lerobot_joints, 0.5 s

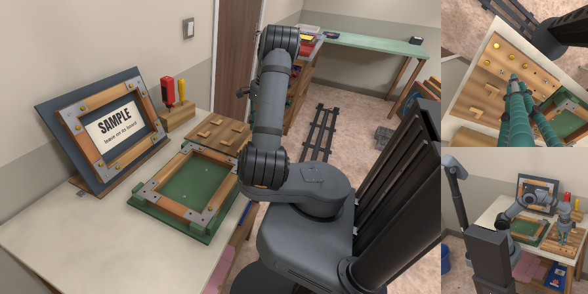R joints -27 98 34 86 -20 71 11, 332 -314 53, 0 0 -100, -98 20 0, 19. Torso joints 699. Base. Camera 124 487 582, 32 -72 -62, -89 -46 7
{"j1.pos": -27.3, "j2.pos": 98.5, "j3.pos": 33.8, "j4.pos": 85.8, "j5.pos": -19.6, "j6.pos": 71.1, "j7.pos": 10.6, "grip.pos": 15, "t1.pos": 698.6, "forward.pos": 0.0, "left.pos": 0.0, "turn_left.pos": 0.0}

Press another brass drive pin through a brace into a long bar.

{"j1.pos": -28.1, "j2.pos": 99.1, "j3.pos": 35.8, "j4.pos": 86.5, "j5.pos": -18.5, "j6.pos": 67.8, "j7.pos": 11.8, "grip.pos": 0, "t1.pos": 698.7, "forward.pos": 0.0, "left.pos": 0.0, "turn_left.pos": 0.0}
